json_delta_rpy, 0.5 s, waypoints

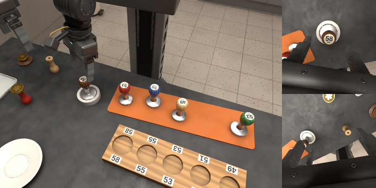R 526 -189 240, 0 0 -100, -38 -93 0, 110. L 496 -31 132, 15 -8 -99, -50 -87 0, 72. Camera 845 276 576, -57 -19 -80, -31 95 0

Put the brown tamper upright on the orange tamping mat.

{"right": {"position": {"x": -0.4, "y": 0.0, "z": 0.6}}, "left": {"position": {"x": 9.3, "y": -6.0, "z": -67.8}, "rotation": {"roll": -0.1, "pitch": -0.1, "yaw": 0.0}}}
